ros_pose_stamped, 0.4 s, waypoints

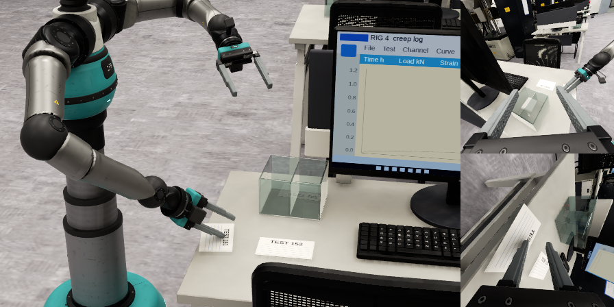R 405 -193 33, 57 55 -62, 45 42 79, 36. L 429 45 287, 48 -77 -43, -87 -49 -9, 80. Camera 728 -1702 927, -18 89 -42, 98 19 -2
right_pose: {position: {x: 0.4049, y: -0.1933, z: 0.0330}, orientation: {x: 0.355, y: 0.826, z: 0.404, w: 0.170}}
right_gripper: {position: 0.0361}
left_pose: {position: {x: 0.4289, y: 0.0451, z: 0.2870}, orientation: {x: 0.718, y: -0.446, z: 0.480, w: 0.235}}
left_gripper: {position: 0.0800}

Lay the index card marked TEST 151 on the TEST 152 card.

right_pose: {position: {x: 0.3758, y: -0.1931, z: 0.0344}, orientation: {x: 0.355, y: 0.826, z: 0.404, w: 0.169}}
right_gripper: {position: 0.0362}
